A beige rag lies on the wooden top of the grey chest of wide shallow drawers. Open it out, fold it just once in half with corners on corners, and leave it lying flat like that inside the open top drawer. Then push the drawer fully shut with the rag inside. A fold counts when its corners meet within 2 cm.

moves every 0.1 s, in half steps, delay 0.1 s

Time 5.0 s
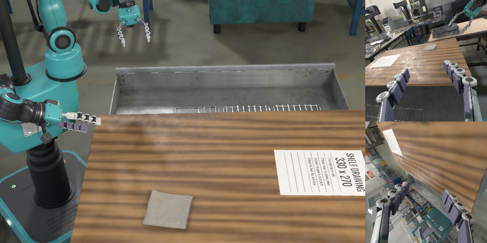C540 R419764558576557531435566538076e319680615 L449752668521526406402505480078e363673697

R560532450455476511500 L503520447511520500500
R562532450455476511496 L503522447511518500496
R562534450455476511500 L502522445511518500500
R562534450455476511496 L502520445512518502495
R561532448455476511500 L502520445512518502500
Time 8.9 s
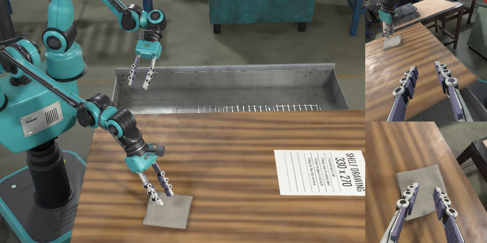C540 R475795512542585468440500420035e364722596 L453770625473553419405500531040e391676695

R499538496
R497546497500498500500
R486544503500496500500
R472534516500492500500
R449520533500484500500
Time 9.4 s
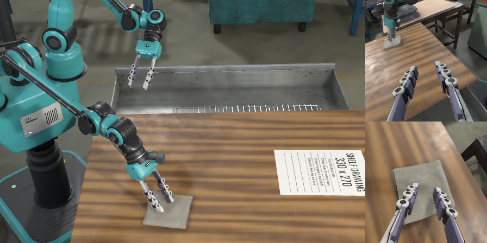C540 R474803512543585468441500419035e364725595 L453770625473553419405500531040e391676695

R426508551500478500500
R410500561503472501500
R400498568503470501500
R399498570503468501500
R400498572501468502500
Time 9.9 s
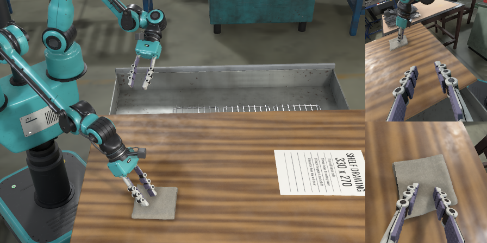C540 R460805522548585476454500411035e356711598 L453770625473553419405500531040e391676695

R404498568501470502500
R413498563501472502500
R431498549501478502500
R449498535501484502500
R470498523503490501500
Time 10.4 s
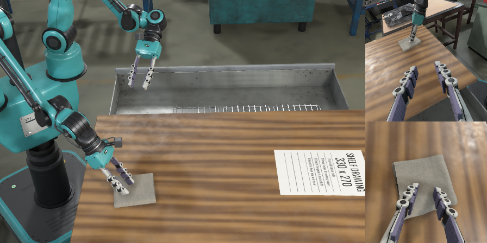C540 R443805534551585484471500404035e346698602 L453770625473553419405500531040e391676695

hold
R493498505
hold
hold
R497482499501506502500
R498464501500514506500
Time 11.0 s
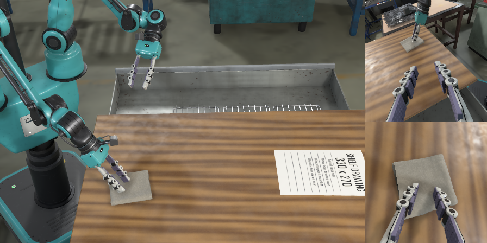C540 R441805536551585487474501403035e344696603 L453770625473553419405500531040e391676695

R501442513502526510500
R505432528504536516500
R515442554507542517500
R523460579507546519500 L498498501
R529478596506546519500
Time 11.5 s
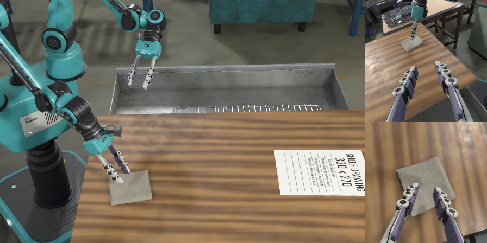C540 R442796539542589481459500409035e343692609 L453770625473553419405500531040e391676695

R532488603505546517500
R527492590504538516500 L496498501
R522494571504530511500
R511496543503518507500
hold
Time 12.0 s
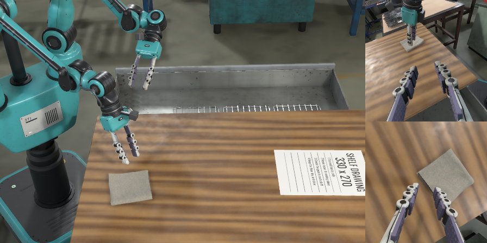C540 R448794557525593475435497424035e347691618 L453771625473553419405500531040e391676694

hold
hold
hold
R507502495506502504500
R515508488511502511500
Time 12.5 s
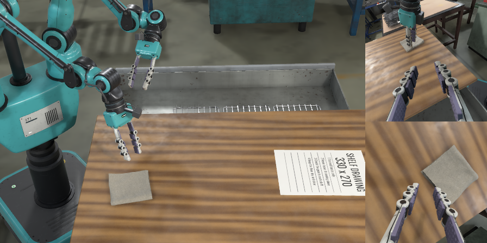C540 R448794560522594475432496427035e348691619 L453771625473553419405500531040e391676695

R526516479518502519500
R533522474522502523500
R536526471526500526500
R536526471526500526500
R533522474522502523500
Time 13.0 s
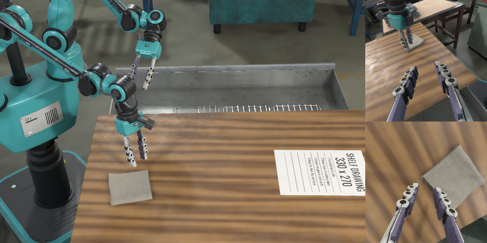C540 R454798555509599487432496427035e358702613 L453771625474553419405500531040e391676695

R526518479519502520500
hold
R504504494507500506500
hold
hold
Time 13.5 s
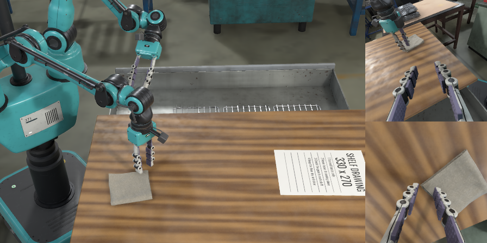C540 R459801552498600497431496427035e368719606 L453771625473553419405500531040e391676695

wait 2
R500504500
R502512499
R501518497
R501518497500500500492
R499514498
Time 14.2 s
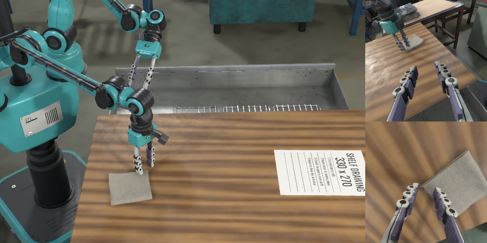C540 R459803552498600497432497427035e368720605 L453771625473553419405500531040e391676695

R497506497500500500484
hold
R494498496500500500491
hold
R494498496500500500495
